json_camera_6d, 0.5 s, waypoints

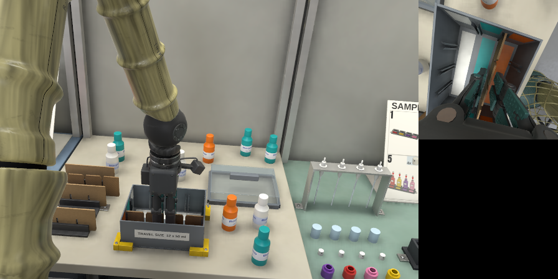R -102 175 894, -6 88 48, -3 47 -88, 18. Camera 639, 7 -88 -47
{"arm": {"position": [-0.102, 0.175, 0.894], "rotation": [0.998, 0.066, 0.007, -0.025, 0.475, -0.880], "gripper": 0.018}}

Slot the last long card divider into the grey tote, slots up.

{"arm": {"position": [-0.113, 0.110, 0.869], "rotation": [0.997, 0.076, -0.005, -0.041, 0.478, -0.878], "gripper": 0.026}}
